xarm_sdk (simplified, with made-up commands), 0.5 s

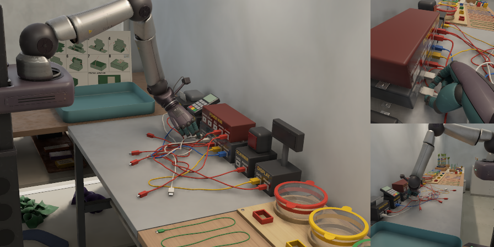R 628 24 32, 53 -4 -85, -6 -100 0, 5, tips 15 33 124, 16 60 124, 7 45 63, -10 43 56, -22 42 51. Base. Camera -230 -1652 799, 41 84 -36, 91 -42 4
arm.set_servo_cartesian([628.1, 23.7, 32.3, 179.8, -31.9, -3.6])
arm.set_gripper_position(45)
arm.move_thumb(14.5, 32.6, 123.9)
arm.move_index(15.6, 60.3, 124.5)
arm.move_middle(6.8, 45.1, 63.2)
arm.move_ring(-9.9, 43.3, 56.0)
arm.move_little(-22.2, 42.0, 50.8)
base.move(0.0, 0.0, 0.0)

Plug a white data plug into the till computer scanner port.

arm.set_servo_cartesian([635.0, 25.4, 32.9, 182.6, -31.6, -8.2])
arm.set_gripper_position(0)
arm.move_thumb(20.6, 65.2, 108.9)
arm.move_index(22.6, 28.8, 108.5)
arm.move_middle(6.2, 45.2, 63.1)
arm.move_ring(-9.9, 43.5, 55.8)
arm.move_little(-21.4, 41.5, 51.0)
base.move(0.1, 0.0, 0.0)
